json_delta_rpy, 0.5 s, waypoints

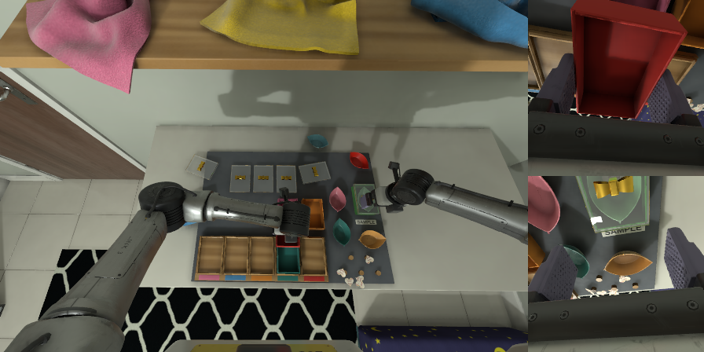R 388 -394 131, 0 0 -100, 0 -100 0, 94. L 301 -78 128, 0 0 -100, -1 -100 0, 75. Base. Head 0 69. Camera 216 0 822, 36 0 -93, 0 -100 0

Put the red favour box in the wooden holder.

{"right": {"position": {"x": -0.1, "y": -0.1, "z": 0.3}}, "left": {"position": {"x": -75.3, "y": -89.8, "z": -14.6}, "rotation": {"roll": -0.1, "pitch": 0.1, "yaw": 0.0}, "grip": 0.77}, "base": {"forward": -0.1, "left": -0.2, "turn_left": 0.0}, "head": {"pan": 0.1, "tilt": 0.0}}
